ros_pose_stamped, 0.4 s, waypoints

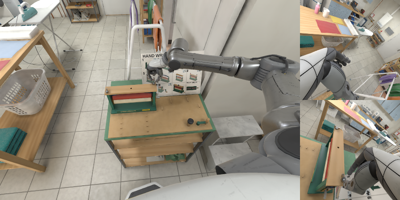R 660 -212 226, 2 -3 -100, 62 79 -1, 8, tips 16 34 134, 17 67 135, 6 48 80, -11 43 72. L 591 238 644, 61 -69 -39, -58 -72 37, 104, tips 9 10 133, 25 -112 135, 6 -113 135, -11 -113 131. Base. Head -17 52. Camera 128 -22 755, 59 -18 -79, -29 -96 0
right_pose: {position: {x: 0.6596, y: -0.2120, z: 0.2256}, orientation: {x: 0.327, y: 0.945, z: -0.009, w: 0.016}}
right_gripper: {position: 0.0077}
right_thumb: {thumb_x: 0.0158, thumb_y: 0.0335, thumb_z: 0.1341}
right_index: {index_x: 0.0168, index_y: 0.0674, index_z: 0.1348}
right_middle: {middle_x: 0.0063, middle_y: 0.0476, middle_z: 0.0801}
right_ring: {ring_x: -0.0107, ring_y: 0.0435, ring_z: 0.0716}
left_pose: {position: {x: 0.5907, y: 0.2383, z: 0.6436}, orientation: {x: 0.815, y: -0.180, z: 0.445, w: 0.325}}
left_gripper: {position: 0.1037}
left_thumb: {thumb_x: 0.0088, thumb_y: 0.0099, thumb_z: 0.1331}
left_index: {index_x: 0.0249, index_y: -0.1125, index_z: 0.1348}
left_middle: {middle_x: 0.0065, middle_y: -0.1125, middle_z: 0.1353}
left_ring: {ring_x: -0.0114, ring_y: -0.1133, ring_z: 0.1313}
base: {forward: 0.0000, left: 0.0000, turn_left: 0.000}
head: {pan: -0.299, tilt: 0.902}

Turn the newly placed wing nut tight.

right_pose: {position: {x: 0.6596, y: -0.2125, z: 0.2273}, orientation: {x: -0.125, y: 0.984, z: 0.016, w: 0.127}}
right_thumb: {thumb_x: 0.0157, thumb_y: 0.0343, thumb_z: 0.1339}
right_index: {index_x: 0.0163, index_y: 0.0677, index_z: 0.1354}
right_middle: {middle_x: 0.0062, middle_y: 0.0474, middle_z: 0.0799}
right_ring: {ring_x: -0.0107, ring_y: 0.0435, ring_z: 0.0717}
left_pose: {position: {x: 0.5910, y: 0.2383, z: 0.6436}, orientation: {x: 0.814, y: -0.180, z: 0.446, w: 0.325}}
